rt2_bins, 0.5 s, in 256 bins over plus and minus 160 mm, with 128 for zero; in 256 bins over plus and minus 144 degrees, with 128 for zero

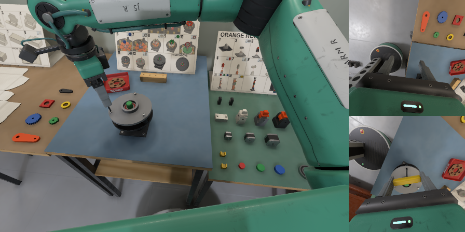R 484 152 188, 1 0 -100, 89 46 1, 71. L 400 398 236, 0 0 -100, 96 -27 0, 70. Base. Camera 129 -8 486, 63 -9 -77, -14 -99 0

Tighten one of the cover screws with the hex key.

0 129 128 128 129 128 71 113 128 128 128 128 128 128 92 128 128 128
